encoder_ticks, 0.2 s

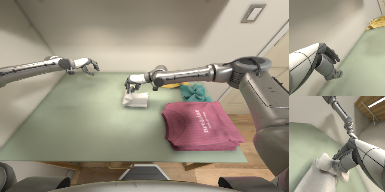R joints 77 42 -86 107 93 -13 -14, 589 98 853, 4 42 -91, 8 90 42, 1, tips 17 39 134, 27 57 137, 3 55 136, -11 52 131. L joints 63 75 -73 92 105 -17 -16, 758 367 882, 30 -22 -93, -76 53 -37, 32, tips 15 -27 134, 25 -74 136, 6 -75 135, -11 -75 132. Torso joints 630. Base. Head 0 49. Camera 134 2 1326, 66 0 -76, 0 -100 0
2924,2527,1070,3269,3106,1897,1893,1,17,39,134,27,57,137,3,55,136,-11,52,131,2769,2904,1217,3099,3239,1852,1868,32,15,-27,134,25,-74,136,6,-75,135,-11,-75,132,630,0,0,2048,2048,2603

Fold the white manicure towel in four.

2917,2534,1076,3273,3116,1896,1879,0,21,75,117,19,33,125,5,43,129,-11,51,131,2769,2903,1218,3099,3240,1852,1867,32,15,-27,134,25,-74,136,6,-75,135,-11,-75,132,630,0,0,2048,2046,2603
